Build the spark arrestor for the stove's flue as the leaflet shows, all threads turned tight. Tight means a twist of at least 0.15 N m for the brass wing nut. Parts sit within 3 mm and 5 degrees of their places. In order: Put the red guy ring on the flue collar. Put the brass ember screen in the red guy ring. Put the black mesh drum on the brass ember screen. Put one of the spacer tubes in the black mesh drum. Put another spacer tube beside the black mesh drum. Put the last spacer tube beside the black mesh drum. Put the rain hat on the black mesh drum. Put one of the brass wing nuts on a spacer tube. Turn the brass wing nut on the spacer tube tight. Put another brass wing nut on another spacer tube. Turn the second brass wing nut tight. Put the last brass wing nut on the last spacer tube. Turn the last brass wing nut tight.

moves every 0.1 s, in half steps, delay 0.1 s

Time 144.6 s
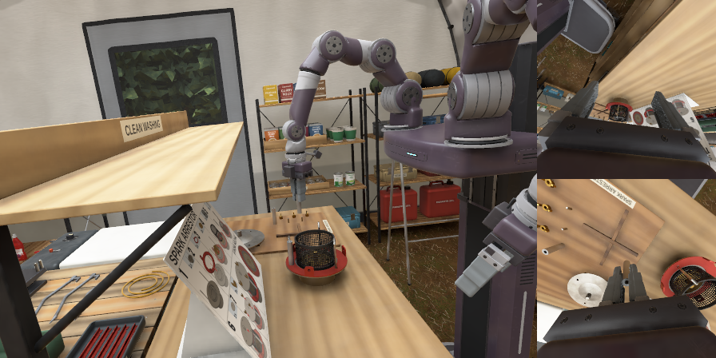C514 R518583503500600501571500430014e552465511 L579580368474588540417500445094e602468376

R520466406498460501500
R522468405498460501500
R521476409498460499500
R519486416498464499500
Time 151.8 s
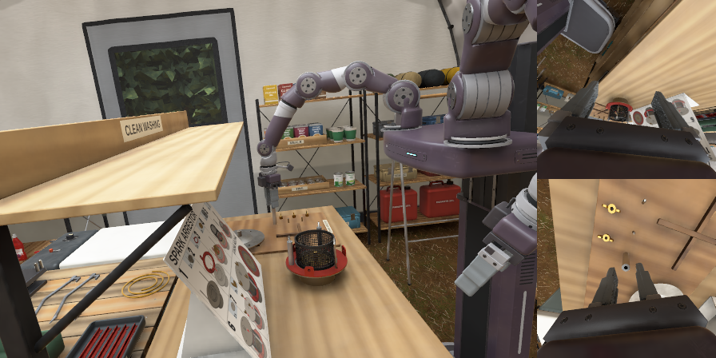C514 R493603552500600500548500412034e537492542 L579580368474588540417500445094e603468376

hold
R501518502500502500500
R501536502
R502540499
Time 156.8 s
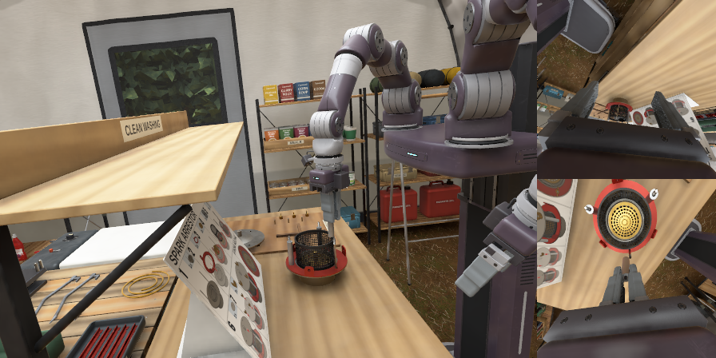C514 R532578439500600500576500565013e566471476 L580580368474588540417500445094e602468376

R507504511
R506506507
R504508501
R506510498
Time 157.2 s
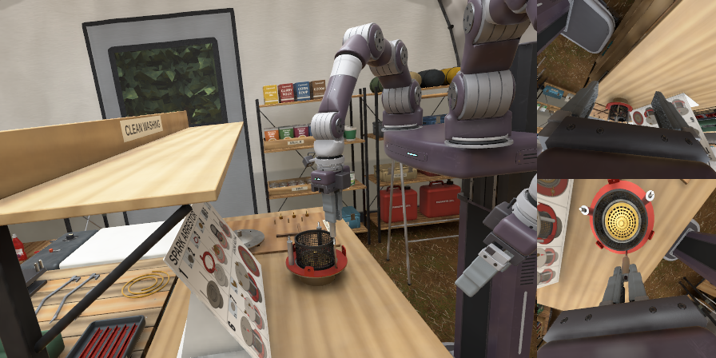C514 R533579440501600500576499565013e566472476 L580580368474588540417500445094e602468376

R504510499
R502508501
R501506502
R501504502
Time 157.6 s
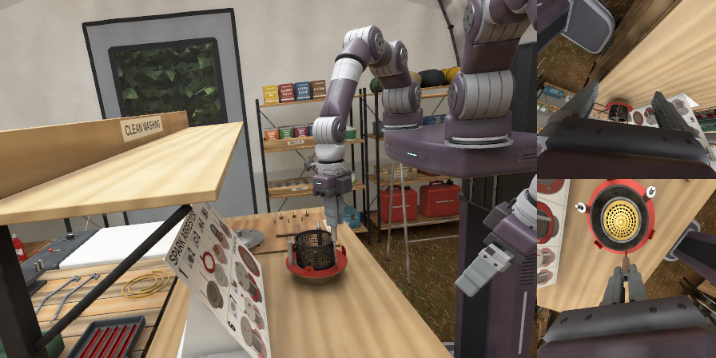C514 R534581439501600500576499565013e565473475 L580580368474588540417500445094e602468376

hold
hold
hold
R503504503
R503510503
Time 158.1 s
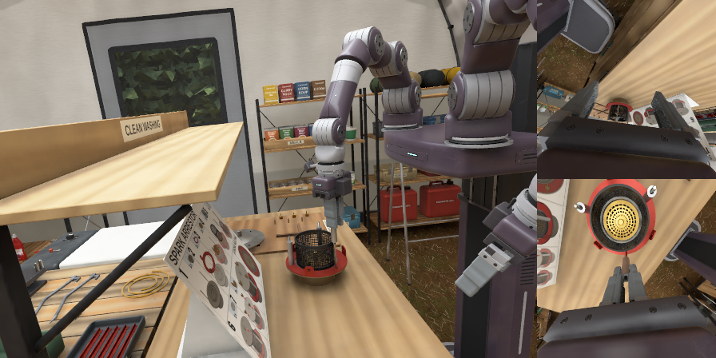C514 R534582439501600500576499565013e565474475 L580580368474588540417500445094e602468376

R501514502
R501516502
R501522502
R502530501
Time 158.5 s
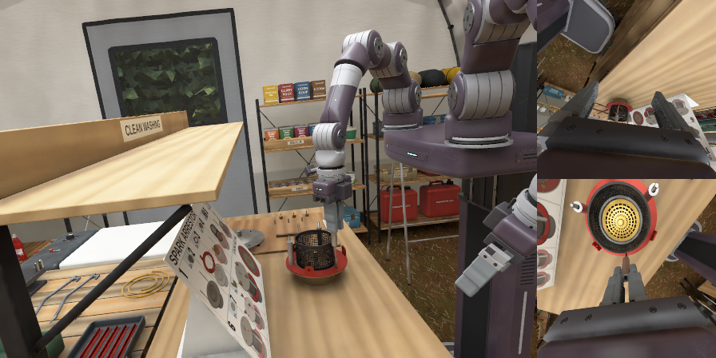C514 R534585439501600500576499565013e564476474 L580580368474588540417500445094e602468376

R502540501
R502546501
R503546503
R501540502
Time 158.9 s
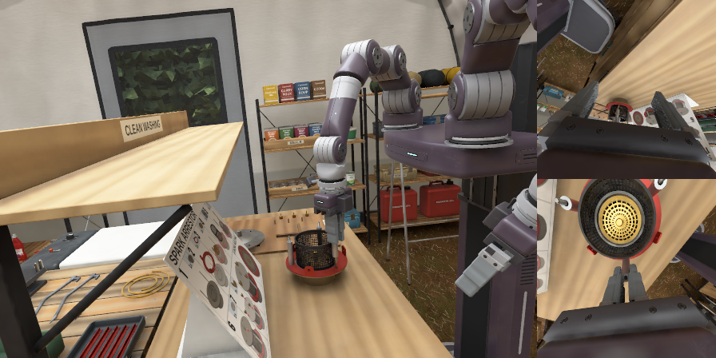C514 R534594439501600500576499565013e563482472 L580580368474588540417500445094e602468376

R501528504
R501518504
R502508501
hold
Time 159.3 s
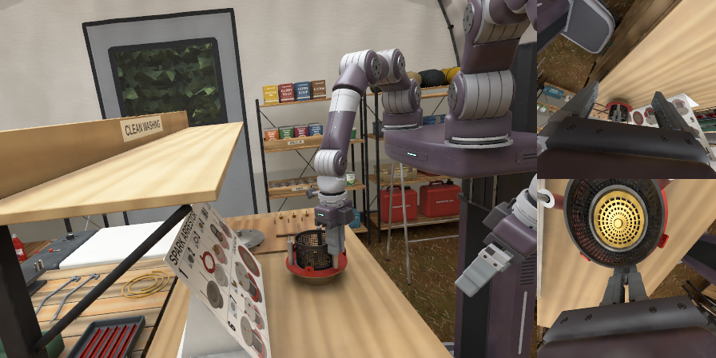C514 R534601439501600500576499565013e562488471 L580580368474588540417500445094e602468376

hold
R502500501500500500513
hold
hold
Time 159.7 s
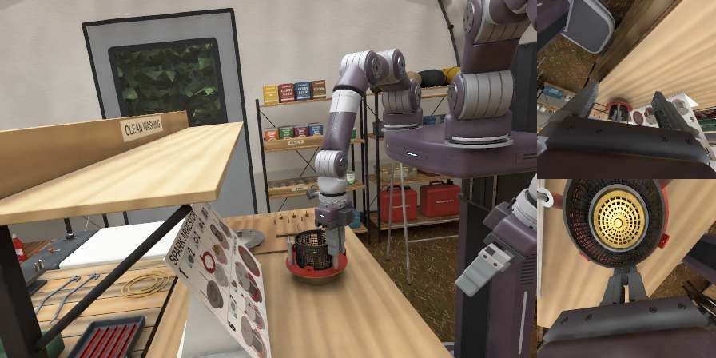C514 R534601439500600500576500565025e562488471 L580580368474588540417500445094e602468376

hold
R501494504
R501472504
R499450504500504500500
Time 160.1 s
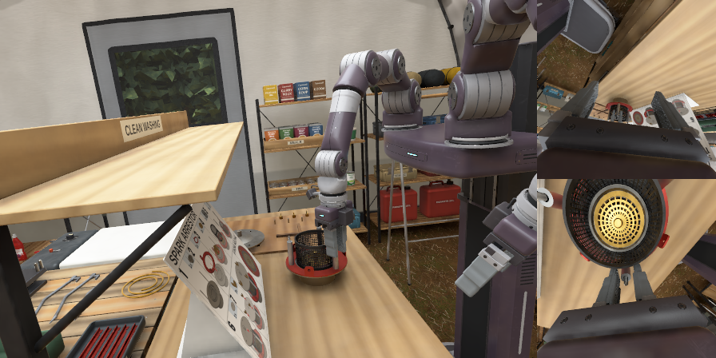C514 R534599440501600500576499565026e562486471 L579580368474588540417500445094e602468376

R484434519498516501500
R467436538498530501518
R448462560499548502500
R431492576497562503500
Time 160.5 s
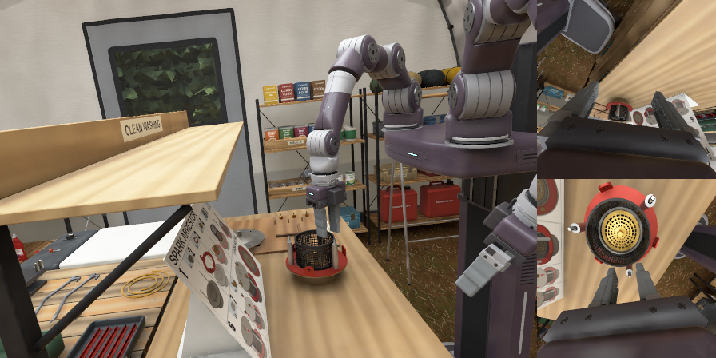C514 R527587447499600499588501547044e560477478 L580580368474588540417500445094e602468376

R423506585495568503500
R421508585495568505500
R423508585497568505500
R425510584495568505500
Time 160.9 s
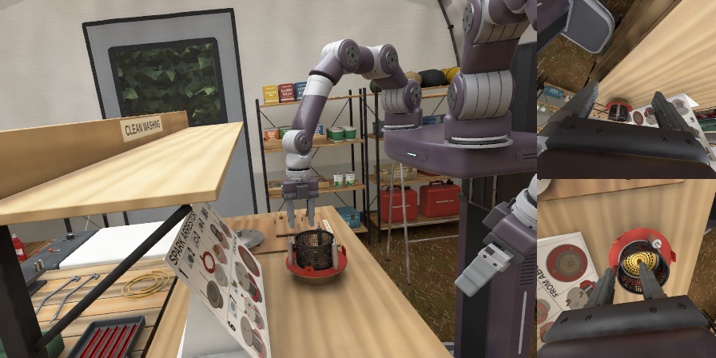C514 R510589465496600496600504497044e551478490 L579580368474588540417500445094e602468376

R423514585495568505500
R423520583495568505500
R425526582495566505500
R425528584495566505500
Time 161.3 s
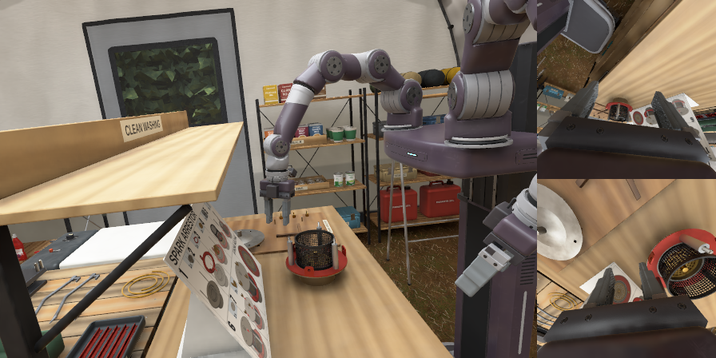C514 R493594483491599496586506449044e542484501 L579580368474588540417500445094e603468376

R425528584493566506500
R425530582493566506500
R425530582493566506500
R427530582493566506500
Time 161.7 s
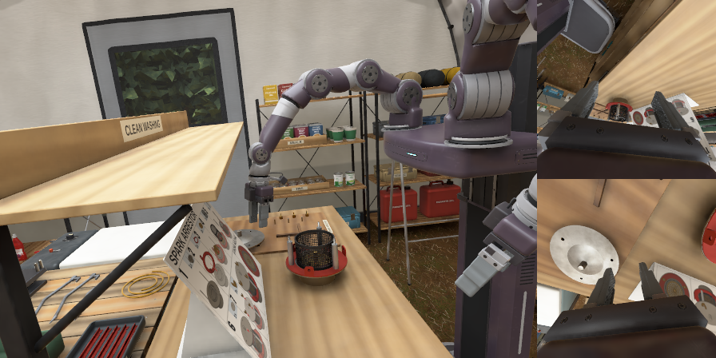C514 R479599498487599497556505417044e537492509 L580580368474588540417500445094e603468376

R428528579491564506500
R435526573491558506500
R449520557495544505500
R467512540497530505500
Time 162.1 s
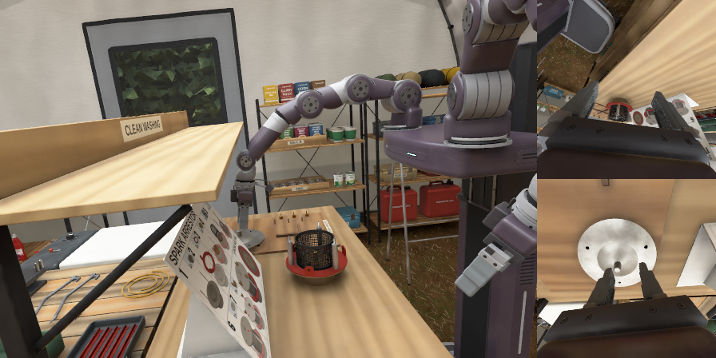C514 R463606515482598498511500401044e531511520 L579580368474588540417500445094e603468376

R484504519499514504500
hold
hold
hold
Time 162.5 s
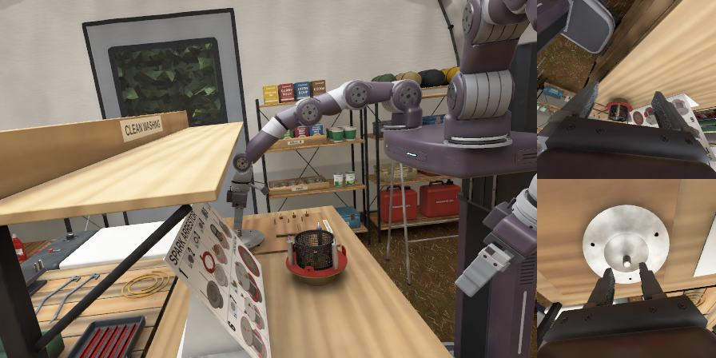C514 R461607517481598499505500400044e531513521 L580580368474588540417500445094e603468376

R502518499
R501536498
R502542499
R502534501
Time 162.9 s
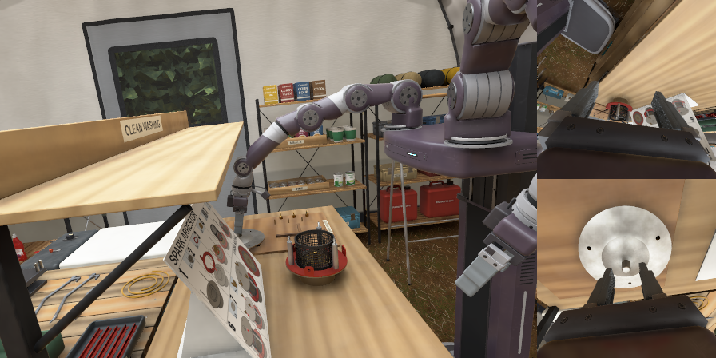C514 R461613517481598499505500400044e532521521 L579580368474588540417500445094e603468376

R502518501
hold
hold
R502498501501500502460
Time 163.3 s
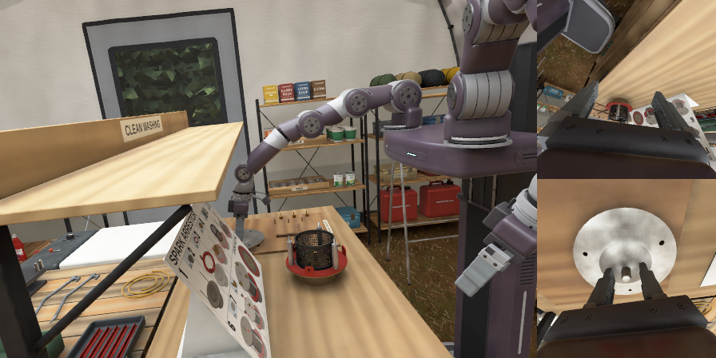C514 R461615517480598499505500400044e532523521 L580580368474588540417500445094e603468376

R502498501501500502460
R502498501500500500460
R503498503500500500485
hold
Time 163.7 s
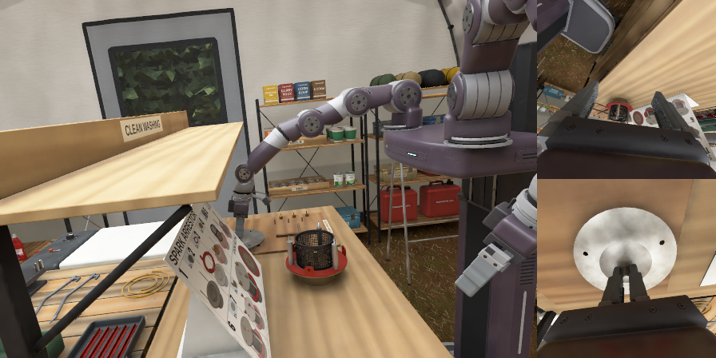C514 R461615517480598499505500400015e532523521 L580580368474588540417500445094e603468376

hold
hold
R501498502
R502494501
R506476498
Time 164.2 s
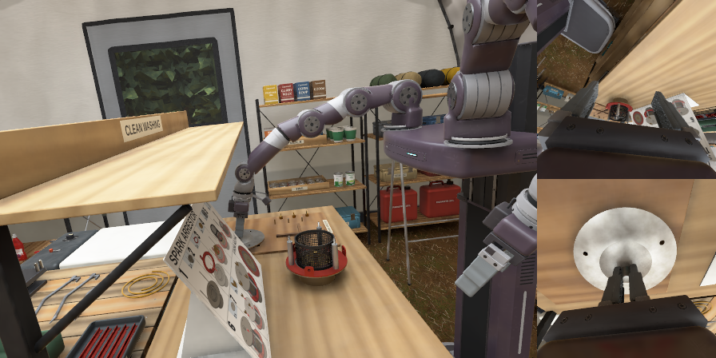C514 R461615517480598499505500400015e532522521 L579580368474588540417500445094e603468376

R515454494
R538438481500498500500
R564432468499496498500
R580432460501496498500
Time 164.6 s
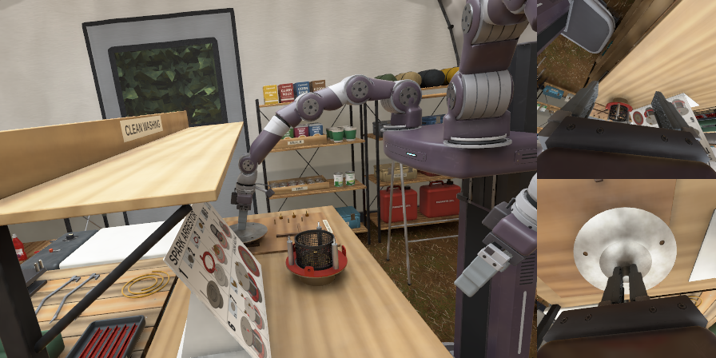C514 R469604513479598499507500400015e533502518 L579580368474588540417500445094e603468376

R584436457501496498500
R583440453501494498500
R582440451
R581440447499496498500
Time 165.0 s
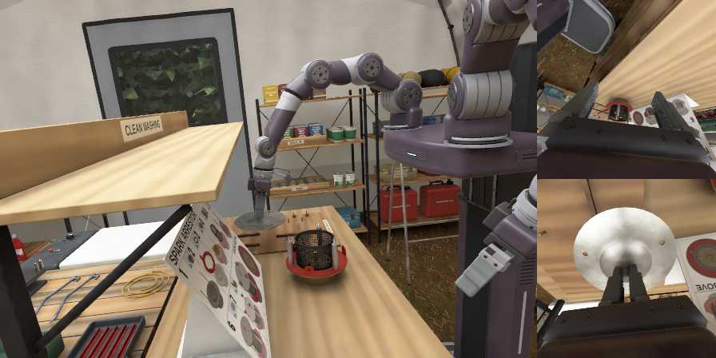C514 R486591503479598500510502401015e542481511 L579580368474588540417500445094e603468376

R581444445499494498500
R581458439499494498500
R581472433499494498500
R579484423498494499500
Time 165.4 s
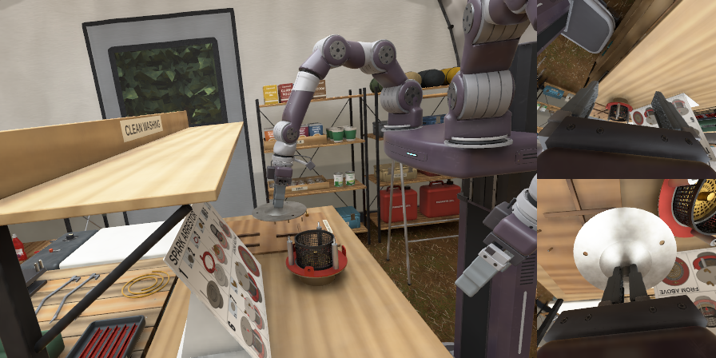C514 R503582489480598499514502401015e552469504 L580580368474588540417500445094e603468376

R575494418498494499500
R567500412498494499500
R558500406498494499500
R543502406498494499500
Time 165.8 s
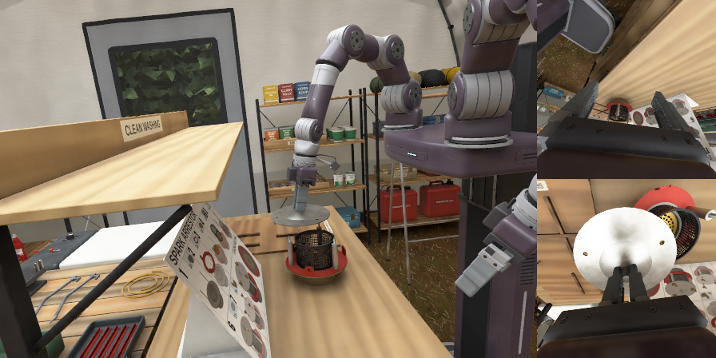C514 R517582470480598497518501402015e561468493 L580580368474588540417500445094e602468376

R531506409498494499500
R520506428498494501500
R510502454
R504500478
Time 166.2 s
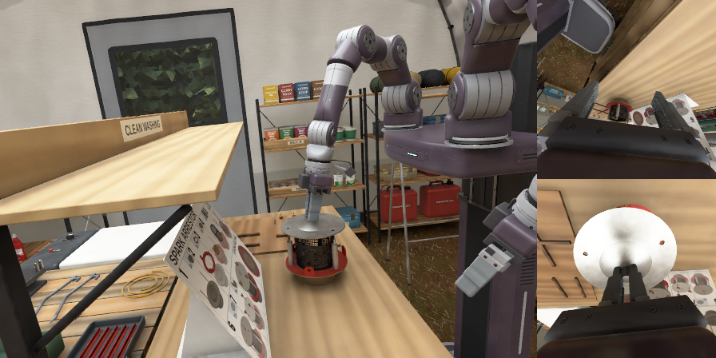C514 R521583455481598496522501402015e564471484 L579580368474588540417500445094e602468376

R502498493
hold
hold
R501498502
R501502502
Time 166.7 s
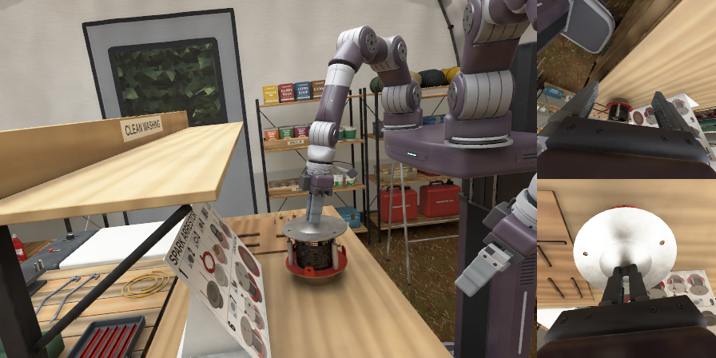C514 R521584454481598496522500402015e564471484 L579580368474588540417500445094e602468376

R502506499499500502500
R502508499499498502500
R502508501
R502508501
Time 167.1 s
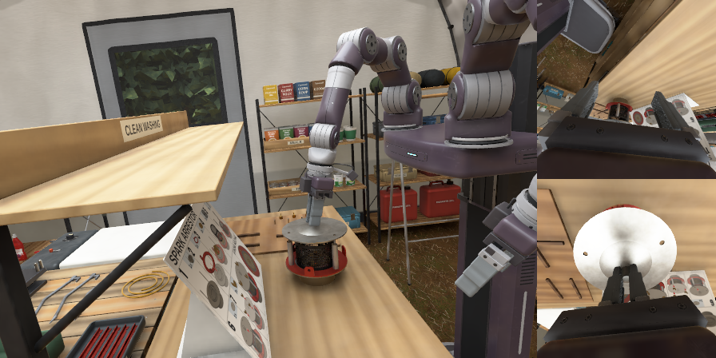C514 R521586453480598495522500403015e563473483 L580580368474588540417500445094e602468376

R501508502
R501510504
R503510503
R502508501
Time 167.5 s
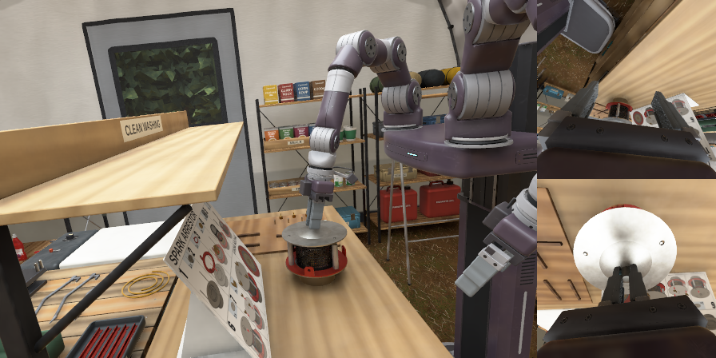C514 R521588454480598495522500403015e563474483 L580580368474588540417500445094e602468376

R502508501
R502508501
R502508501
hold
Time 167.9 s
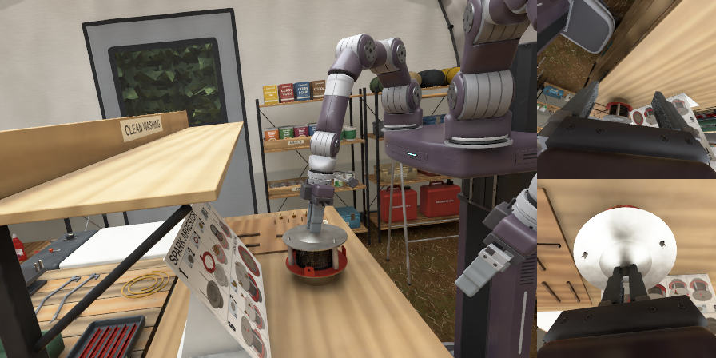C514 R521591453480598495522500403015e562477482 L579580368474588540417500445094e602468376

hold
R502498501
hold
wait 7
R502498501500500500519
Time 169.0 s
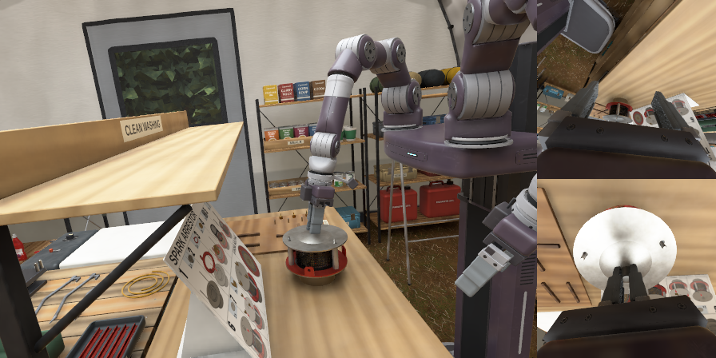C514 R521591453480598495522500403015e562477482 L579580368474588540417500445094e602468376

hold
hold
hold
R501488504
R500468506
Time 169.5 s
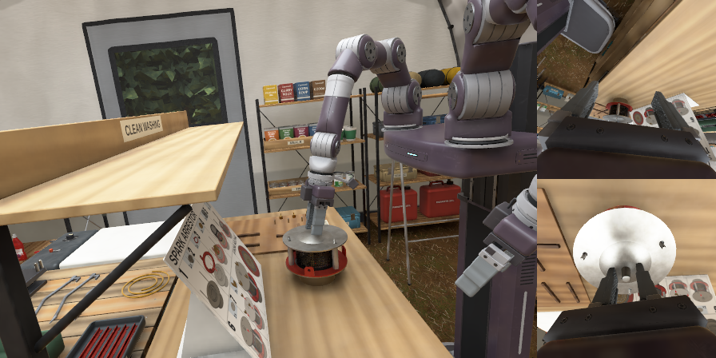C514 R521590453480598496523500403034e562476482 L580580368474588540417500445094e602468376

R499458527502494499500
R498464561506486498500
R495486588510480497489
R494510601511476495500
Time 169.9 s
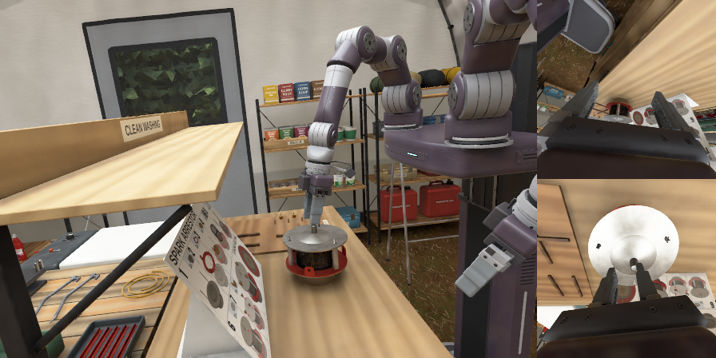C514 R521583462480598496529502404034e562469489 L580580368474588541417500445094e602468376

R493524605509474495500
R493530605509472495500
R495532605511472495500
R495532605509474495500
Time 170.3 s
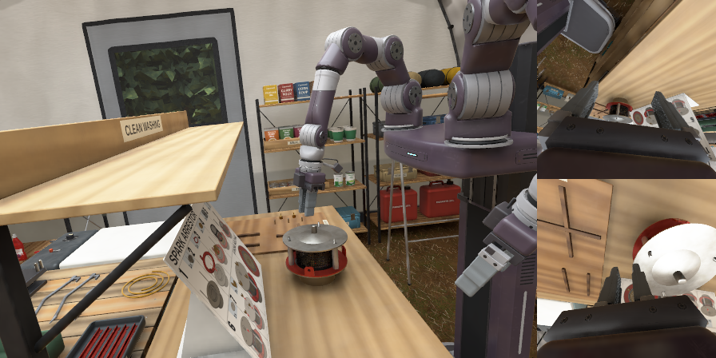C514 R519589484485599500548507413023e555470499 L579580368474588540417500445094e602468376

R493532605509474494500
R493532605509474494500
R493532605507474494500
R495532605505474495500
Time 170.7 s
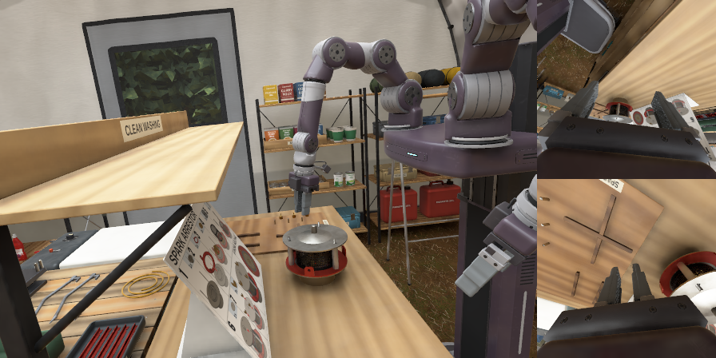C514 R518596506489599502565509424023e546474512 L579580368474588540417500445094e602468376

R493530605504474493500
R493530605504472493500
R493532603503472495500
R491532606501472496500
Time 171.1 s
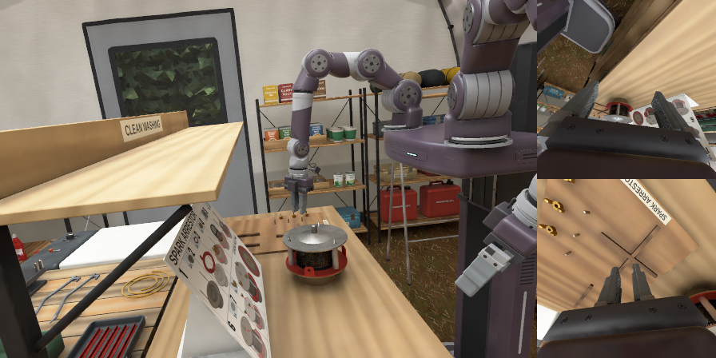C514 R517602525494600503577506437023e540478524 L579580368474588540417500445094e603468376

R491530606500474494500
R493532605500474494500
R494532603499474496500
R495528597499476498500
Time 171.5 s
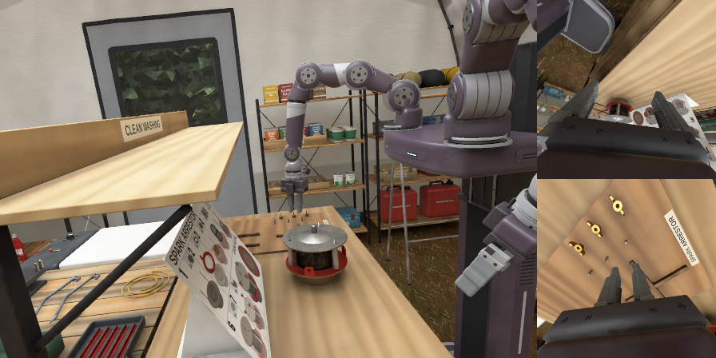C514 R515610550498600501590502456023e537487546 L579580368474588540417500445094e603468376

R496522578499480498500
R499516556499484498500
R499510533
R500504515502496499500
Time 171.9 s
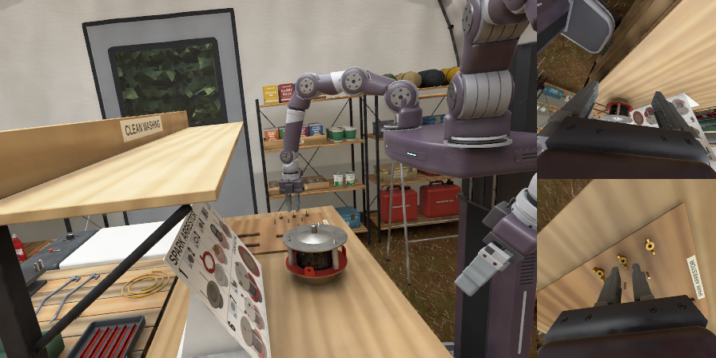C514 R514615565500600499595500469023e539493555 L580580368474588540417500445094e603468376

hold
hold
R502514501501500502500
R504528501
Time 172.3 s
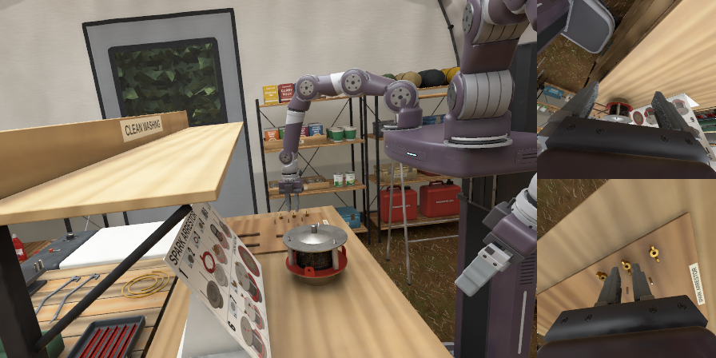C514 R514615566500600500595500470023e539494555 L579580368474588540417500445094e603468376

R504532501
R501524502
R502514499
hold
